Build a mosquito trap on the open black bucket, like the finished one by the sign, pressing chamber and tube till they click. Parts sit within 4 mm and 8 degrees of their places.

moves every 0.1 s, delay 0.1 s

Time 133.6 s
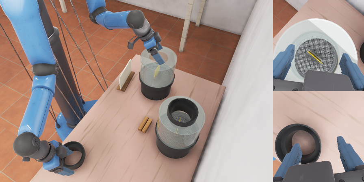C551 R432708327533594509527500404074e407649401 L528670445552585501502500400094e449649501

R501518500500500500460 L497481512
R500517500500500500462 L493477523
R499515501 L489487536
R499512501 L487497544
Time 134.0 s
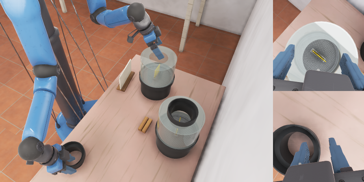C551 R433717327533594510528501404034e407649400 L526663451550587500502500400094e446649505

R499506501 L487501548
L488501547
L488502546
L488503546
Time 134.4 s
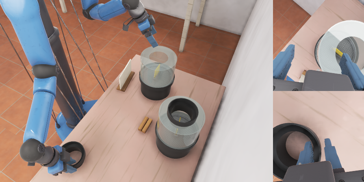C551 R432719328533594510528500404026e407649400 L521663470550587500502499400094e436649514

L488508545
L488514544
R500500500 L489519542
L490521539
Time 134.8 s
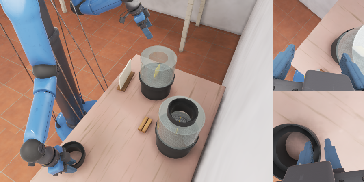C551 R432719327533594510528500404026e407649400 L515667490550587500502499400094e418646520

L492519531
L494514522
L497507511
hold
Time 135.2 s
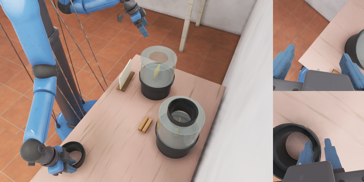C551 R432719327533594510528500404026e407649400 L511675505550587500502499400094e404641514

L500500501
hold
R500500500500500500474
hold
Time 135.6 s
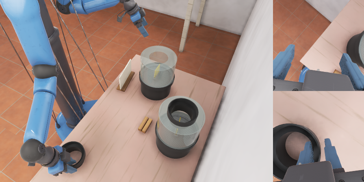C551 R432719327533594510528500404026e407649400 L511675505550587501502500400094e404641514

hold
hold
hold
hold
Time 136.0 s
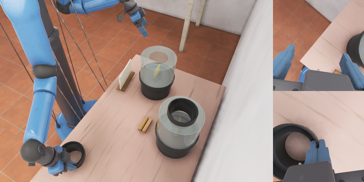C551 R432719327533594510528500404005e407649400 L511675505550587501502500400094e404641514

hold
hold
R502487502
R506475505
R516469514502500501500
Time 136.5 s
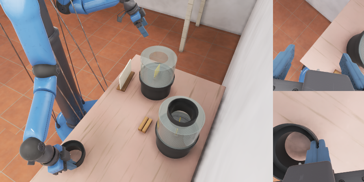C551 R434714328533594509528500404004e407649402 L511675505550587501502500400094e404641514

R527467523
R533468527502500501500
R534470529 L500500500
R534471529
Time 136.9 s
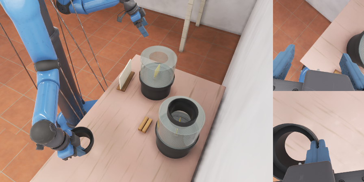C551 R445701338531594511528503404004e407649407 L511675505550587501502500400094e404641514

R534471529
R534471529
R534470529499500499500
R533470530499500498500
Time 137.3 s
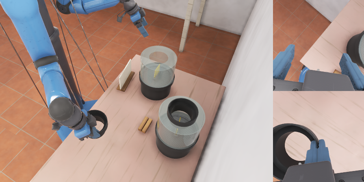C551 R460688351531594511527502404004e404649412 L511675505550587501502500400094e404641514

R533469530499500497500
R533469530498500497500
R532469530498500496500
R532469531499499495500
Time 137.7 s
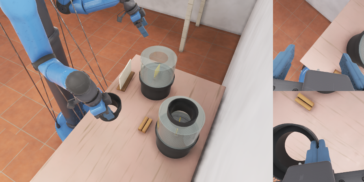C551 R474675364534594507527498404004e402649412 L511675505550587501502500400094e404641514

R532470532500499495500
R532471533500500496500
R532473534500500496500
R533475536501500496500
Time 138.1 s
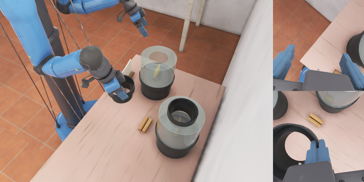C551 R488662379540591506527494404004e404649409 L511675505550587501502500400094e404641514

R533477537502500497500
R533480539502499498500
R534485541502499499500
R534490541502500500500
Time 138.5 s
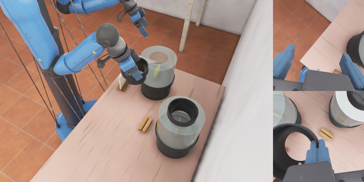C551 R504652398543590508527495404004e418649405 L511675505550587501502500400094e404641514

R533494542502500501500
R533498542502500503500
R533502542501500504500
R532507542501500504500
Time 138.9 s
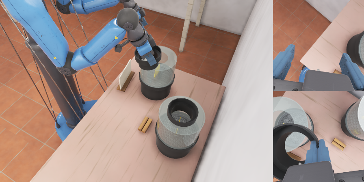C551 R517651414540591509527498404004e428647407 L511675505550587501502500400094e404641514

R530510541501500504500
R523510533500499504500
R516509523500499503500
R509505512500500501500
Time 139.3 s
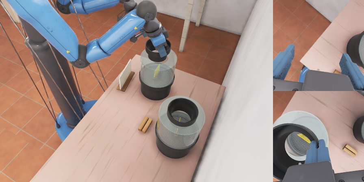C551 R529656431534594509528499404004e442642414 L512675505550587501502500400094e404641514

hold
hold
hold
R500500500
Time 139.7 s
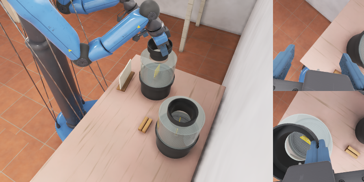C551 R530656432534594509528499404004e443642414 L511675505550587501502500400094e404641514

hold
hold
R501500500
hold
hold
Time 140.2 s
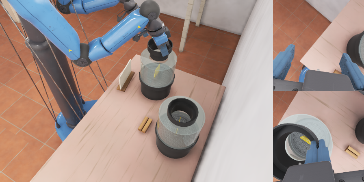C551 R530656432534594509528499404004e443642414 L511675505550587501502500400094e404641514

hold
R499502499504500500500
R499505498507500500500
R499505498508500499500
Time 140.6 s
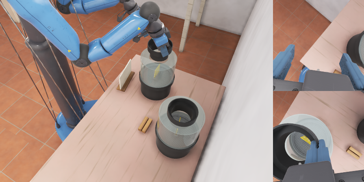C551 R530657431534593513528503404004e442642413 L511675505550587501502500400094e404641514

R499505498507500499500
R500506499504500499500
R500506499
R499504498
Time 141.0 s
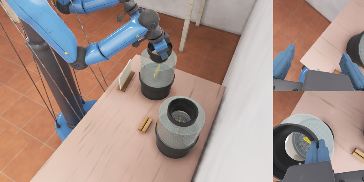C551 R530660431535592520528510404004e440643411 L511675505550587501502500400094e404641514

R499502497499500500500
R500502499496500501500
R500502502493500501500
R501501503493500501500
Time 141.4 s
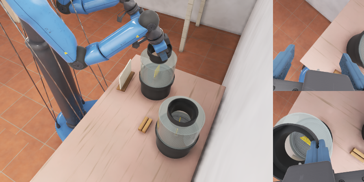C551 R530661430534593516528506404004e439643411 L511675505550587501502500400094e404641514

R501501504494500501500
R500500503496500500500
hold
hold
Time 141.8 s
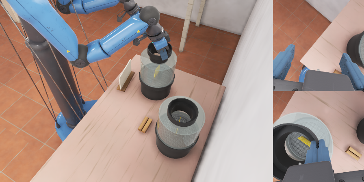C551 R530661432534594509528499404004e440643414 L511675505550587501502500400094e404641514

hold
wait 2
R499500500
hold
hold
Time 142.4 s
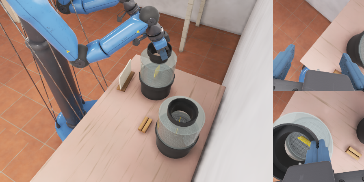C551 R530662431534594509528499404004e440643414 L511675505550587501502500400094e404641514

hold
R500507500
R500515500
R500517500
R500515500
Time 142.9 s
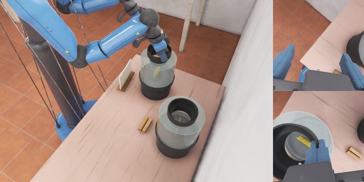C551 R530666431533594509528499404004e438644413 L511675505550587501502500400094e404641514

R499509500
hold
hold
hold
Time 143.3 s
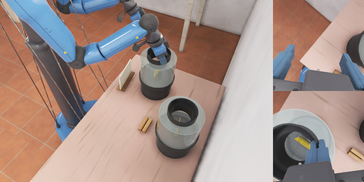C551 R530669431534594509528499404004e437644413 L511675505550587501502500400094e404641514

R500500500500500500540
R500500500500500500540
R500500500500500500540
R500500500500500500540
R500500500500500500540
R500500500500500500540
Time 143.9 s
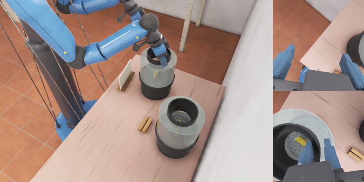C551 R530669431533594509528499404031e437644413 L511675505550587501502500400094e404641514

R500500500500500500538
hold
hold
hold
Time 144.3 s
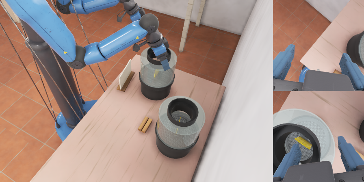C551 R530669431533594509528499404077e437644413 L511675505550587501502500400094e404641514

R500493500
R500482500
R499477505
R497480515
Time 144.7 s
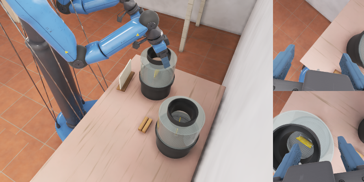C551 R529663432533594509528499404077e439643414 L511675505550587501502500400094e404641514

R495487524
R493494530501500501500
R494502526
R496511515
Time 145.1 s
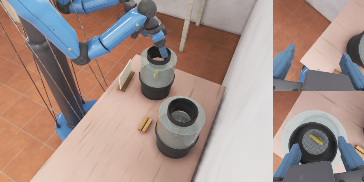C551 R527660442533594509528500404077e440642417 L511675505550587501502500400094e404641514

R498517506
R500518501
R500516499
R500514500
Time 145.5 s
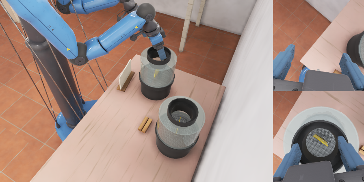C551 R527667445533594510528500404077e438643417 L511675505550587501502500400094e404641514

R500512500
R500509500
R499511500
R499515500
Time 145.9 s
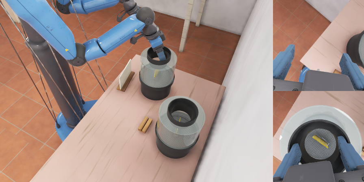C551 R527670445534594510528500404077e436644417 L511675505550586501502500400094e404641514

R499517500
hold
hold
R499503500
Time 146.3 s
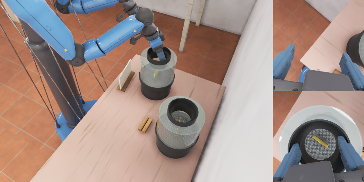C551 R527670445535593510527500404077e436644417 L511675505550586501502500400094e404641514

R499490500
R500472500
R498460496500500499500
R493464482501500496500
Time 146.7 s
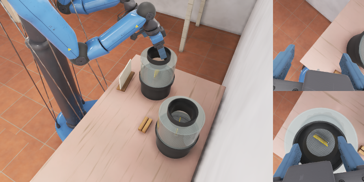C551 R527660444533594510528500404077e440643418 L512676505550587501502500400094e404641514

R487473467502500494500
R484481458502500494500
R484485454502500494500
R485485454502500494500
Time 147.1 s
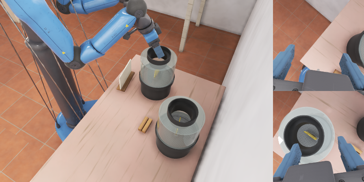C551 R521651430541590512528501404077e435645413 L511675505550587501502500400094e404641514

R485484455501500494500
R484485456501500494500
R483487458502500494500
R486489465501500495500
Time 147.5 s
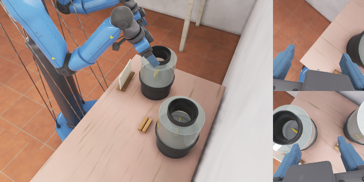C551 R514644410549586515528501404077e427647406 L511675505550587501502500400094e404641514

R491492475501501496500
R496497487
R499499496
hold
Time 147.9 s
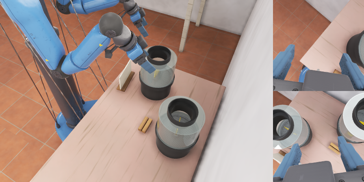C551 R510641401554583516527501404077e423648404 L511675505550587501502500400094e404641514

hold
hold
R500500500
hold
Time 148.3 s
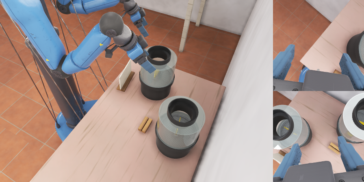C551 R511641401554583516527501404077e423648404 L511675505550587501502500400094e404641514

hold
hold
hold
hold
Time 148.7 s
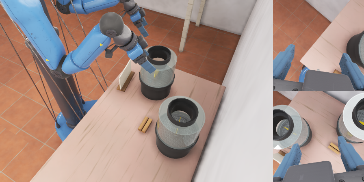C551 R511641401554583516527501404077e423648404 L511675505550587501502500400094e404641514

hold
hold
hold
hold
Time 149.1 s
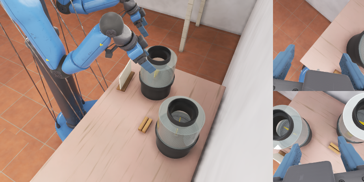C551 R511641401554583516527501404077e423648404 L511675505550587501502500400094e404641514

done
